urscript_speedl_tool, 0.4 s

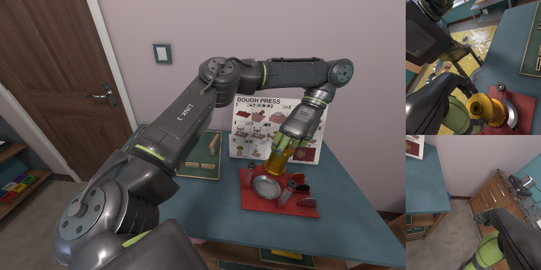R 497 322 -62, 0 100 0, 77 0 63, 96, tips 15 -12 123, 21 106 124, 4 106 125, -13 107 122, -28 104 102. L 249 324 358, 6 99 9, 73 -10 68, 48, tips 16 -14 125, 24 -76 125, 6 -76 125, -10 -43 56, -22 -42 51. Base. Head 51 38. Camera 573, 0 62 79, 100 0 0

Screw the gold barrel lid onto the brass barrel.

speedl(in_tool([-0.001, 0.000, 0.000, 0.00, 0.00, 0.00]), a=5) # right
rq_move(0) # right
set_thumb([0.000, 0.000, 0.000]) # right
set_index([0.000, 0.000, 0.000]) # right
set_middle([0.000, 0.000, 0.000]) # right
set_ring([0.000, 0.000, 0.000]) # right
set_little([0.000, 0.000, 0.000]) # right
speedl(in_tool([0.008, 0.004, 0.000, -0.02, -0.09, 1.00]), a=5) # left
rq_move(168) # left
set_thumb([0.000, 0.000, 0.000]) # left
set_index([0.000, 0.000, 0.000]) # left
set_middle([0.000, 0.000, 0.000]) # left
set_ring([0.000, 0.000, 0.000]) # left
set_little([0.000, 0.000, 0.000]) # left
set_base([0.000, 0.000, 0.000])
set_head([0.00, 0.00])
